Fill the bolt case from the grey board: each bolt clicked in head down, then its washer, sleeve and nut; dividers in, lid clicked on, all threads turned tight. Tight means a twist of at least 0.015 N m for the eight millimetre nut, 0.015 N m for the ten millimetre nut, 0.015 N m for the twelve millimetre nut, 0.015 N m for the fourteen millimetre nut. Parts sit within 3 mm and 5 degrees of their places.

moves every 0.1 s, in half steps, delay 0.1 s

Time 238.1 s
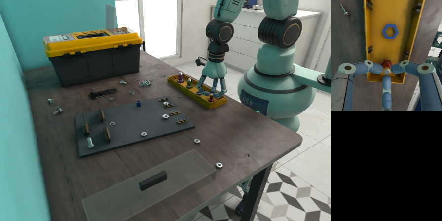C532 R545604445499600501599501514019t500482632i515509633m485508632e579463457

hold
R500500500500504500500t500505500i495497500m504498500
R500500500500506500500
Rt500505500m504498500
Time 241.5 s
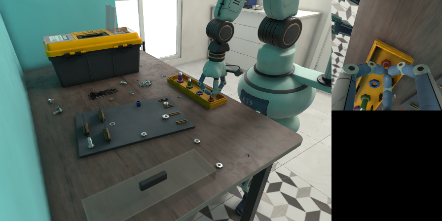C532 R545604445499600500413499452009t500487633i509506632m489508633e580462457

Rt500491500i510506500m492504500
Ri508505500
Ri506503500
hold
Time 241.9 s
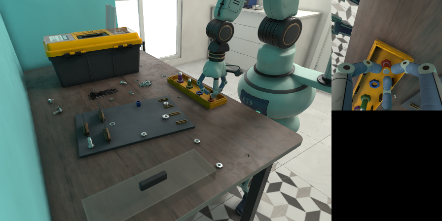C532 R545604445499600500412499452026t500478633i518511632m482511633e580462457

hold
hold
R499486501
R496470501
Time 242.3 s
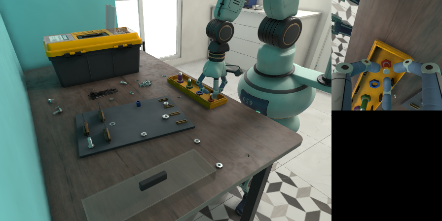C532 R545603445499600500412499452029t500478632i519511632m481512633e580462457

R474458495500496500500
R446456486500492500500
R419466480500488500500
R401482475501484499500
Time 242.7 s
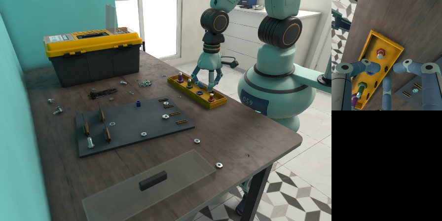C532 R534594443499600500415499447029t500478632i519511632m481512633e583461459

R395494473501482499500
R395500473500482500500
R401506475499482501500
R408512477499484501500
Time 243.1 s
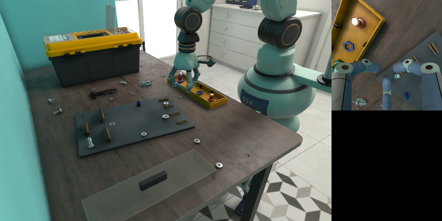C532 R514593438500600501422501437029t500478632i519511632m481512633e572466456

R426522481500488500500
R445530488500490500500
R467530493499492501500
R486526497499494501500
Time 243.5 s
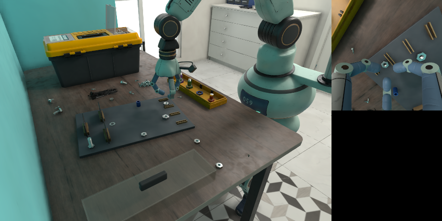C532 R499599434501600500429501430029t500478632i519511632m481512633e558475452

R496516499
hold
hold
hold
R500490500500514500500t500502500i499499500m502498499
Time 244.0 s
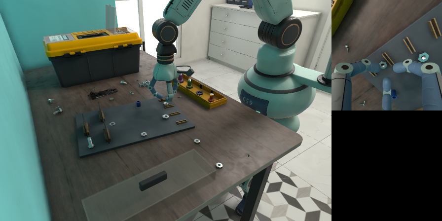C532 R498601434501600500430500429029t500478632i519511632m481512633e557477451

R500480500500530500500t500504498i496497498m505496497
R501476501501536501500t500502499i498499499m502498498
R500478503501536501500t500500501i500500501m499500501
R500478503500536500500i501501501
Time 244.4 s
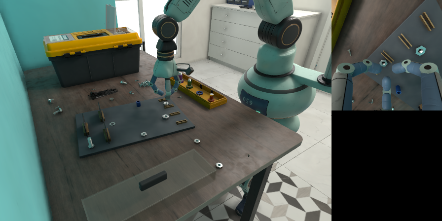C532 R498598434500600500418500442022t500480631i517510631m484509631e559475452

R499480504500536500500t500499501
R499488510500536500500
R497498514500536500500
R497510511500536500500
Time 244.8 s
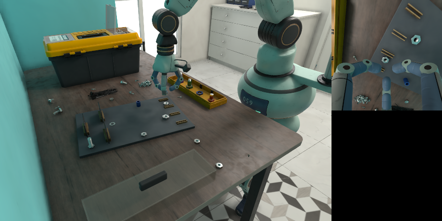C532 R498594436500600500405500470026t500479633i518511632m482510633e560473454

R499520507500536500500
R500522503500536500500
R500522503500534500500
R499522501500532500500
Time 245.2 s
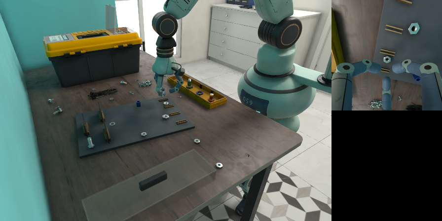C532 R498597437500600500400500493026t500479633i518511632m482510633e559475453

R500520500500530500500
R500512500500518500500
hold
hold
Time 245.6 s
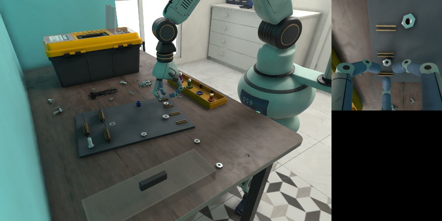C532 R498601437500600500401500514026t500479633i518511632m482510633e557476453

hold
R500510500500502500500
R500520500
R500526500501502501500
